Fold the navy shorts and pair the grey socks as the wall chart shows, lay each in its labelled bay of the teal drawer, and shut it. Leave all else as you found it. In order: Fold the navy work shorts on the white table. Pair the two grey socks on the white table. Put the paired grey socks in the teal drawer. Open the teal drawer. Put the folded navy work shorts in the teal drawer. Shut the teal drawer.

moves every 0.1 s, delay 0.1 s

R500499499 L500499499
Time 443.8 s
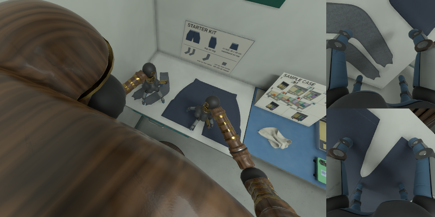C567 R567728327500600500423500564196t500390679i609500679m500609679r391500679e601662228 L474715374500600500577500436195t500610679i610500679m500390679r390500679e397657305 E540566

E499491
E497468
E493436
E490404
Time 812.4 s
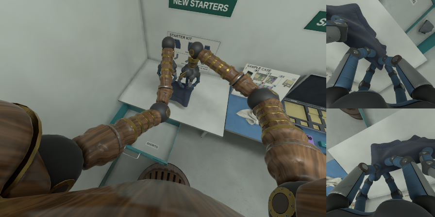C559 R542674406500600496501504600008t500491678i532498678m501518679r469499678e604610325 L502675421498600496459496409008t500503674i534501679m503475684r467500679e491637325 E510558

hold
hold
hold
hold
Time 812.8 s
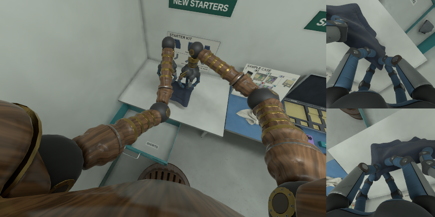C559 R542674406500600496501504600008t500491678i532498678m501518679r469499678e604610325 L502675421498600496459496409008t500503674i534501679m503475684r467500679e491637325 E510558

hold
hold
hold
hold
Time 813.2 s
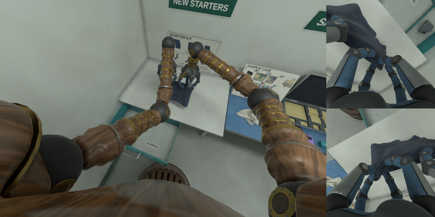C559 R542674406500600496501504600008t500491678i532498678m501518679r469499678e604610325 L502675421498600496459496409008t500503674i534501679m503475684r467500679e491637325 E510558

hold
hold
hold
hold
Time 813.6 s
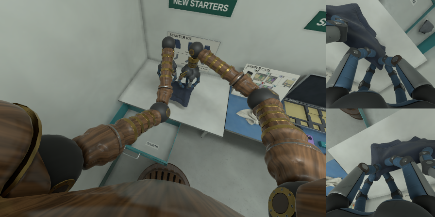C559 R542674406500600496501504600008t500491678i532498678m501518679r469499678e604610325 L502675421498600496459496409008t500503674i534501679m503475684r467500679e491637325 E510558

Le509493500
Le517488498
Le526482496
Le535476494
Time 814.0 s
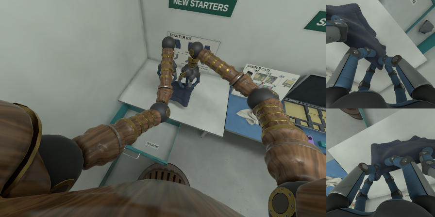C559 R542674406500600496501504600008t500491678i532498679m501518679r469499678e604610325 L502675422498600497459496409008t500503674i534501679m503475684r467500679e491637325 E510558

Le527479496
R500498498 L499499498501500501500e519482498
Le518481499
Le517479501
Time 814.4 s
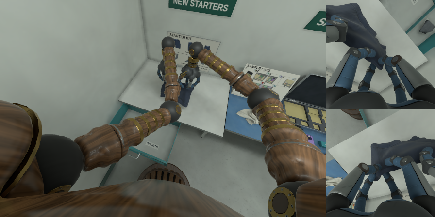C559 R542674406500600496501504600008t500491678i532498679m501518679r469499678e604610325 L502675421499600497459497409008t500503674i533501679m503475684r467500679e503629321 E510558

Le517478502
Le516477502
Le515476503
Le514475503
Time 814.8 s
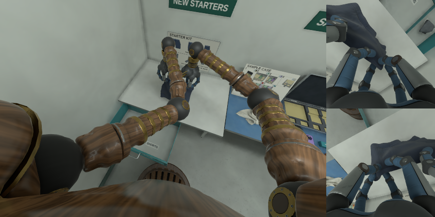C559 R542674406500600495501505600008t500491678i532498679m501518679r469499678e604610325 L502675421499600497459497409008t500503674i533501679m503475684r467500679e512620320 E510558

Le512475504
Le511474505
Le509474506
Le508472506
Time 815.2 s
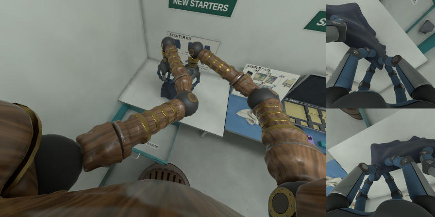C559 R542674406500600496501504600008t500491678i532498679m501518679r469499678e604610325 L502674422499600497459497409008t500503674i533501679m503475684r467500679e518609320 E510558

Le507471507
Le505471508
Le503472509
Le502471509
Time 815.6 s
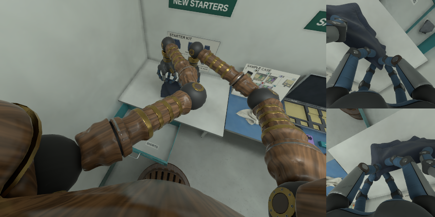C559 R541674406500600496501504600008t500491678i532498679m501518679r469499678e604610325 L502675422499600497459497409008t500503674i533501679m503475684r467500679e523597320 E510558

Le500471510
L499498498e498472511
L499498498500500500500e496471512
Le494473513
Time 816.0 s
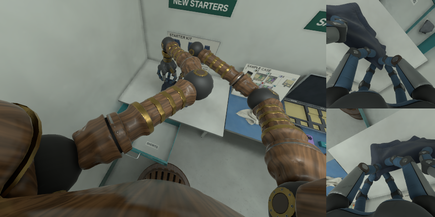C559 R542674406500600496501504600008t500491678i532498679m501518679r469499678e604610325 L502675421499600497459497409008t500503674i533501679m503475684r467500679e525583322 E510558

Le493475512
R498498496 L497498496
R496499493 L495499493e498496503
R493499489 L493499489e501497498
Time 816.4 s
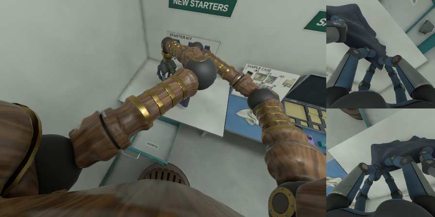C559 R541674405500600496501504600008t500491678i532498679m501518679r469499678e604610325 L502675420499600497459497409008t500503674i533501679m503475684r467500679e525572325 E510558

R491498485501501500500 L491498485
R488498481 L488499481
R486499478 L486500478
R485500477 L485500477
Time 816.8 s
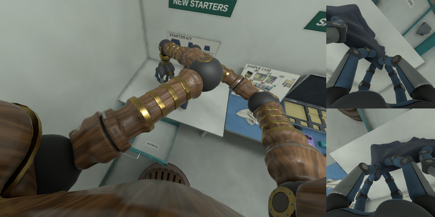C559 R537674399500600497501503600008t500491678i532498679m501518679r469499678e605613323 L498675414499600497459497409008t500503674i533501679m503475684r467500679e527570321 E510558

R486499477500500500500e501506497 L485500478501500500500e505497493
R486499478e501505497 L486500478e505496493
R486500478500500500500e500507496 L486500477e504498493
R485501477e499507496 L485501477
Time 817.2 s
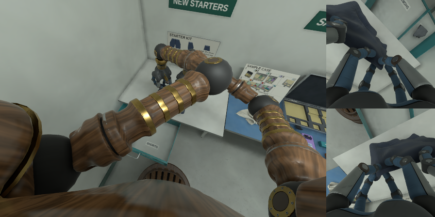C559 R531674389500600497501503600008t500491678i532498679m501518679r469499678e607617320 L492675404499600498459498409008t500503674i533501679m503475684r467500679e531567316 E510558

R485500477500500500500e501501499 L486501477
R486500478501500500500e505493501 L485500477500500500500
R486501478e504494501 L486500478
R486500477e500501499 L486501478
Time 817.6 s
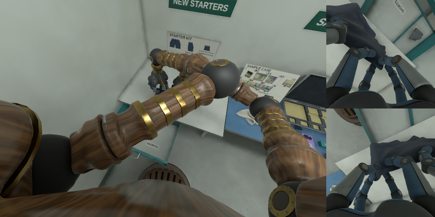C559 R526675381500600498501502600008t500491678i532498679m501517679r469499678e608617319 L487676396500600499459498409008t500503674i533501679m502475684r467500679e534566311 E510558

R486501476e498506498 L486502477500500500500
R486501477 L486501477
R486501478500500500500 L486501478
R485501478e498500501 L485502478500500500500
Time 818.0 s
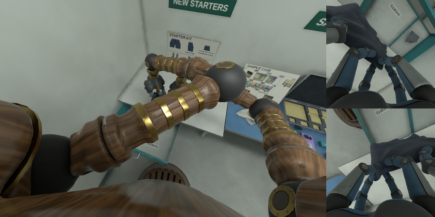C559 R520676370500600499501501600008t500491678i532498679m501517679r469499678e608619318 L480676385500600499459499409008t500503674i533501679m502475684r467500679e536565308 E510558

R485503477e501491505 L485503477
R485503477e500493504 L485504478e499493501
R485504477500500500500e497502501 L485504478500500500500e498491503
R485505477 L485505477e497489505
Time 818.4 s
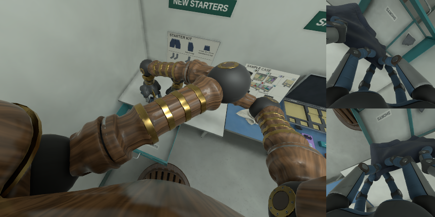C559 R514678360500600499501501600008t500491678i532498679m501517679r469499678e608618319 L474678376500600499459499409008t500503674i533501679m502475684r467500679e538563306 E510558

R485505477 L485506477e497493505
R486505478 L485506478e498493504
R486507478 L485507477e497495505
R486507478 L486506478500500500500e496495506
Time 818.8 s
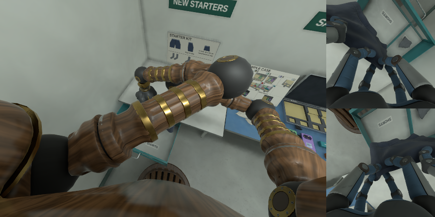C559 R508681351500600499501501600008t500491678i532498679m501517679r469499678e606621319 L468682366500600500458500409008t500503674i533501679m502475684r467500679e537559307 E510558

R487507478501500500500 L487507479e496496507
R487508478 L487508478
R487508479 L487508479501500500500
R489509479 L488510479
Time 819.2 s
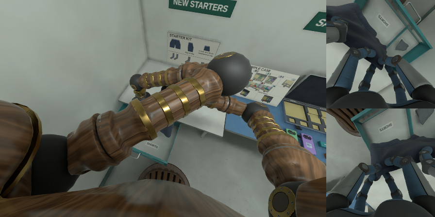C559 R502685341500600500501500600008t500491678i532498679m501517679r469499678e603626318 L463686357500600500458500409008t500503674i533501679m502475684r467500679e536558308 E510558

R490509480 L489510480e497503506
R490510480 L490511480e495500509
R490512480 L490512480
R490514480 L490514480
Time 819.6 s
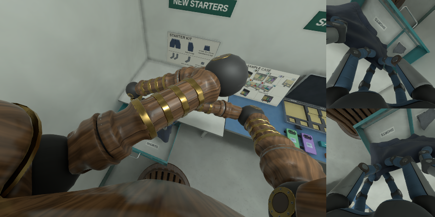C559 R498690333500600500501500600008t500491678i532498679m501517679r469499678e600630316 L459690348500600501458501409008t500503674i533501679m502475684r467500679e536560309 E510558

R490515480 L490516481
R491516481e495508496 L491517481
R491517482e496508496 L491517482
R491519482e495510494 L491518482
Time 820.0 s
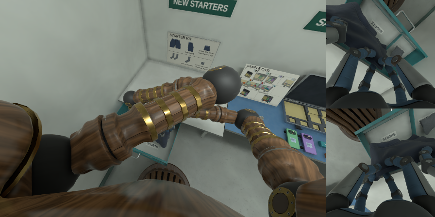C559 R494697325500600500501500600008t500491678i532498679m501517679r469499678e597635314 L455698340500600501458501409008t500503674i533501679m502475684r467500679e536569309 E510558

R492519482 L491519482
R493518483 L492519483e497520502
R492518483 L493519483
R493519485 L493519485
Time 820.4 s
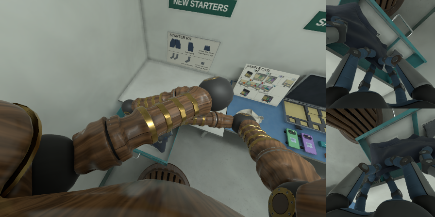C559 R491706317500600500501500600008t500491678i532498679m501517679r469499678e594640311 L452706333500600501458501409008t500503674i533501679m502475684r467500679e536578309 E510558

R494520485 L493520486
R494520485 L493521485
R494520486e496507494 L494521486
R494521486e496506495 L495521486
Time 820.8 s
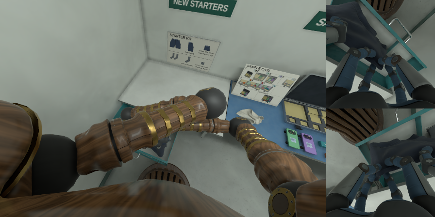C559 R488715311500600500501500600008t500490678i532498679m501517679r469499678e592644308 L449716327500600500458500409008t500503674i533501679m502475684r467500679e535589307 E510558

R494521487e496507494 L494521487
R495518487 L494518488
R496515489 L495515489e495513501
R496511492 L497511492e496509501
